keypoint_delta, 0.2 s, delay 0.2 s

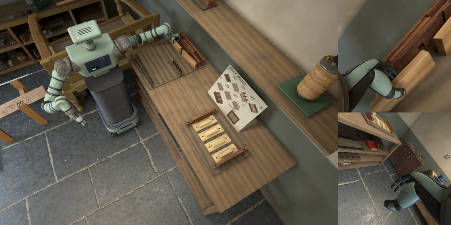R -599 1244 628, 0 100 -1, 76 0 -66, 32, tips 13 17 104, 18 62 105, 3 62 105. L 61 1315 1531, 0 100 0, -88 0 -47, 36, tips 12 -15 105, 18 -63 105, 3 -64 105. Base. Camera 1388, 0 87 50, 100 0 0

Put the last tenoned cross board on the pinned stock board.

R500500500504500497497500503t500500500i501501500 L500500500512500506489500494t500492500i500505500m500507500 B500500500
